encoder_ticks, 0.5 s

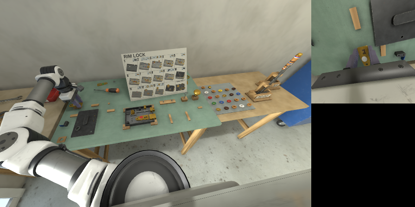R joints -70 93 91 65 87 90 95, 751 393 42, 1 0 -100, -100 0 -1, 30. Torso joints 612. Base. Head -10 50. Camera 246 -13 549, 63 -11 -77, -17 -99 0
1247,3106,3080,2793,3035,3074,3130,30,612,0,0,2048,1935,2616

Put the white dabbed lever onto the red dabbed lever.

1159,3132,3044,3137,3009,3090,2872,0,613,0,0,2048,1935,2616
